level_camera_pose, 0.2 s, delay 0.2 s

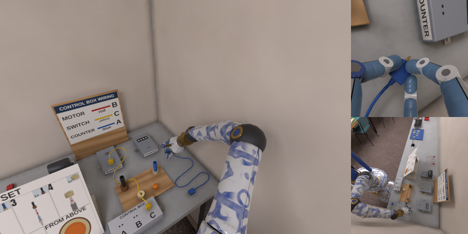R -48 709 689, -51 78 35, 16 -31 94, 14, tips 0 -20 145, 4 1 144, -16 12 145. Base. Head -33 35. Camera 1546, 0 57 82, 100 0 0
R488677422449578535516469594014t500500500i500500500m500500500 B500500500 E500500

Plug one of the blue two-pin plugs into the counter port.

R488677422448578535515469594000t500505498i495499498m503493498
